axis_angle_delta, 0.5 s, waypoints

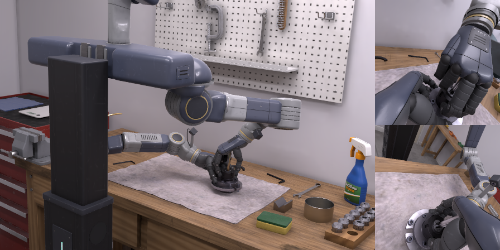R 479 -104 71, 0 -1 -100, -60 80 -1, 42, tips 11 17 124, 25 73 125, 5 73 125, -9 41 57, -21 40 52. L 490 -94 42, -35 -79 -50, -92 40 0, 51, tips 15 0 125, 16 -86 126, 6 -45 63, -10 -43 56, -22 -42 51. Base. Camera -932 -956 677, 78 57 -26, 60 -80 4

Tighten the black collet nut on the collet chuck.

right position: 0.0 -0.1 -0.1; rotation: 0.02 0.02 -1.00 17.6; gripper: 2.6; thumb: 1.1 4.2 -1.5; index: -0.3 -2.1 -0.6; middle: 0.0 -1.9 -0.8; ring: -0.1 0.3 -0.2; little: 0.0 0.0 0.0
left position: -0.2 -0.2 -0.2; rotation: 0.13 0.77 -0.63 0.1; gripper: 3.6; thumb: 0.0 -4.3 -0.5; index: 0.3 3.9 -0.8; middle: 0.0 0.0 0.0; ring: 0.0 0.0 -0.1; little: 0.0 0.0 0.0
base: 0.0 0.0 0.0
